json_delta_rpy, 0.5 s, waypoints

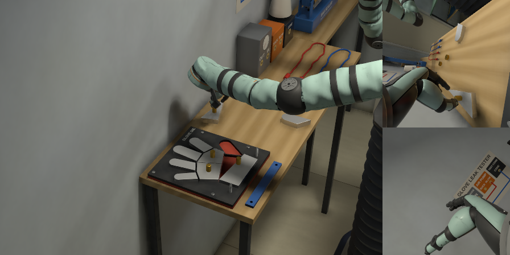R 480 -73 482, 59 79 17, 81 -59 -5, 81, tips 13 -10 103, 18 89 104, 3 89 105. L 614 159 83, 35 -15 -92, 40 92 0, 14, tips 13 -20 104, 13 -57 105, 6 -36 62. Base. Camera -44 1471 1096, 40 -69 -60, -87 -49 -2

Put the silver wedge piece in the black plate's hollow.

{"right": {"position": {"x": -0.1, "y": -0.2, "z": 0.1}}, "left": {"position": {"x": 25.8, "y": -29.6, "z": -20.0}, "rotation": {"roll": -1.3, "pitch": -2.9, "yaw": 11.8}, "grip": 0.20, "thumb": {"thumb_x": 0.0, "thumb_y": 1.1, "thumb_z": -0.3}, "index": {"index_x": -0.1, "index_y": -2.8, "index_z": 0.0}, "middle": {"middle_x": 0.0, "middle_y": -0.1, "middle_z": 0.5}}}
